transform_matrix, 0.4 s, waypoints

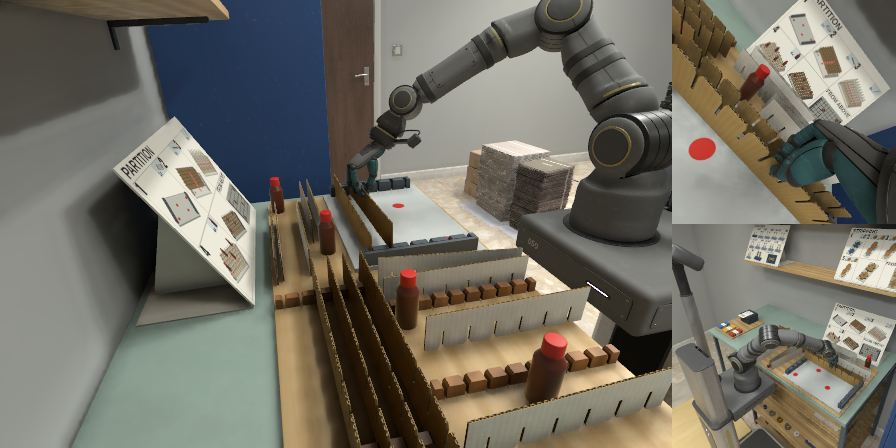R 460 -274 85, -2 -1 -100, 100 1 -2, 0, tips 13 33 104, 18 44 104, 4 44 104. Base. Camera 662 514 402, -15 -89 -44, -98 19 -5
matrix: -0.015 1.000 -0.021 0.460 1.000 0.014 -0.013 -0.274 -0.013 -0.022 -1.000 0.085; gripper: 0.000; thumb: 0.013 0.033 0.104; index: 0.018 0.044 0.104; middle: 0.004 0.044 0.104
base: 0.000 0.000 0.000

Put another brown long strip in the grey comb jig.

matrix: -0.015 1.000 -0.022 0.460 1.000 0.015 -0.006 -0.273 -0.006 -0.022 -1.000 0.074; thumb: 0.013 0.046 0.099; index: 0.017 0.036 0.101; middle: 0.004 0.040 0.102
